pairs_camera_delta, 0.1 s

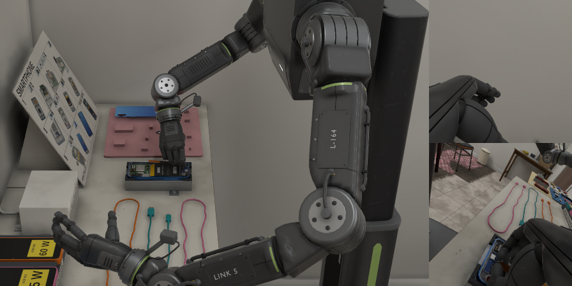R -80 57 1827, 18 88 44, 4 44 -90, 1, tips 14 28 91, 15 47 92, 5 36 58, -8 34 51, -18 34 47. L -226 130 1255, -42 -59 69, 85 0 52, 81, tips 13 10 103, 18 -89 104, 3 -89 105, -11 -90 102, -24 -88 86. Base. Camera 971, 3 -88 -48

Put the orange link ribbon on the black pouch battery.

R: position x=+0 y=+2 z=+3 rotation rx=+0.0 ry=+0.0 rz=+0.1 grip=-1 thumb thumb_x=+1 thumb_y=+4 thumb_z=-2 index index_x=+0 index_y=-2 index_z=-2 middle middle_x=+0 middle_y=+0 middle_z=+0 ring ring_x=+0 ring_y=+0 ring_z=+0 little little_x=+0 little_y=+0 little_z=+0 | L: position x=+0 y=+0 z=+0 | base forward=+0 left=+0 turn_left=+0.0
